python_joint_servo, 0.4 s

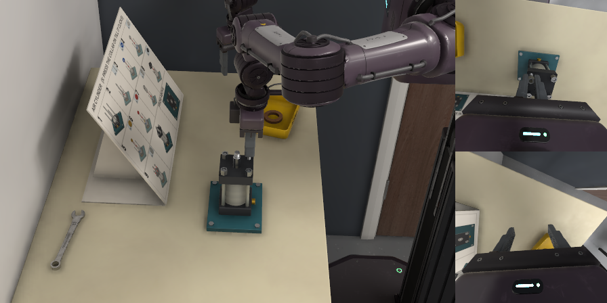R joints 98 52 -127 102 -59 -1 -158, 448 -284 934, 0 0 -100, -91 -43 0, 70. L joints 99 37 -112 113 -72 -1 167, 413 132 1007, 0 0 -100, -2 100 0, 12. Torso joints 850. Base. Camera 424 1305 1995, 2 -76 -65, -100 -4 2
right.servo_j([1.717, 0.915, -2.221, 1.776, -1.025, -0.020, -2.754])
right.gripper.move(0.070)
left.servo_j([1.721, 0.640, -1.955, 1.979, -1.254, -0.009, 2.908])
left.gripper.move(0.012)
torso.move(0.850)
base.move(0.000, 0.000, 0.000)

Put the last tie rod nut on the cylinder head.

right.servo_j([1.716, 0.915, -2.221, 1.775, -1.024, -0.020, -2.755])
left.servo_j([1.694, 0.634, -1.967, 1.963, -1.236, -0.034, 2.906])
left.gripper.move(0.000)
